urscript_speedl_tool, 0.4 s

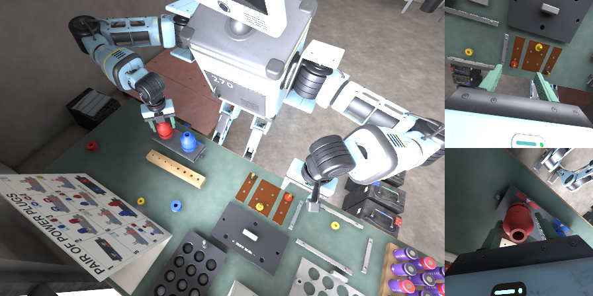R -215 680 526, 1 100 0, 96 -1 29, 65. L 236 580 219, -1 100 1, -86 -1 51, 68. Base. Camera 754, 3 85 53, 100 -3 0

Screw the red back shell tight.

speedl(in_tool([-0.001, 0.000, -0.001, 0.00, 0.00, -0.22]), a=5) # right
rq_move(104) # right
speedl(in_tool([0.000, 0.000, 0.000, 0.00, 0.00, 0.00]), a=5) # left
rq_move(98) # left
set_base([0.000, 0.000, 0.000])
